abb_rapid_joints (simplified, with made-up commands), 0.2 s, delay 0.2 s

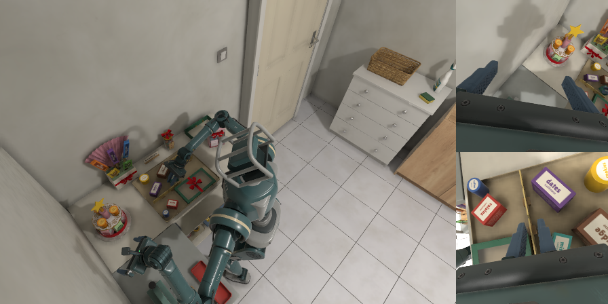R joints 84 36 -103 100 -100 38 3, 501 -28 79, 26 54 -80, 90 -43 1, 20. L joints -14 80 72 116 -92 101 18, 354 481 435, 74 3 -67, 5 -100 0, 110. Torso joints 384. Base. Camera -77 654 1494, 19 -57 -80, -94 -34 2
T_ROB_R: MoveAbsJ [84.3,35.7,-103.3,100.2,-99.9,38.0,2.7], v10, fine, tool0;
T_ROB_R: g_MoveTo 19.7;
T_ROB_L: MoveAbsJ [-14.1,80.0,71.8,115.6,-92.1,101.3,18.0], v10, fine, tool0;
T_ROB_L: g_MoveTo 110.0;
Set_torso [384.2];
Set_base [0.0,0.0,0.0];

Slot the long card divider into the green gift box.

T_ROB_R: MoveAbsJ [81.6,33.1,-104.1,97.9,-102.7,36.7,4.4], v100, fine, tool0;
Set_base [-0.1,-0.2,0.0];
